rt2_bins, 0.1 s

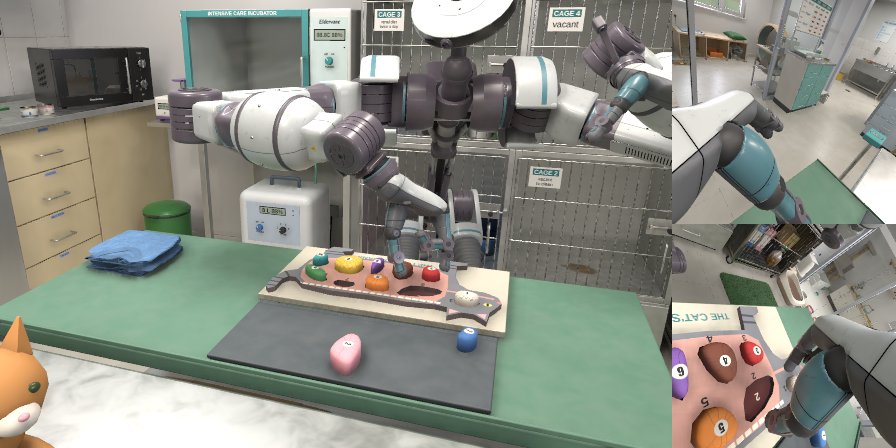R 670 -89 78, 29 12 -95, -36 93 0, 40, tips 21 16 153, 22 99 154, 9 55 93. L 650 251 311, 61 -43 -66, -61 -79 -5, 119, tips 21 13 152, 30 -130 154, 6 -130 154. Camera 1588 -154 473, -94 -9 -33, -10 99 0

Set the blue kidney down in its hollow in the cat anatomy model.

0 149 136 128 128 128 129 168 128 128 128 128 128 128 128 128 128 128 128 128 128 128 128 0 128 128 128 128 128 128 128 128 128
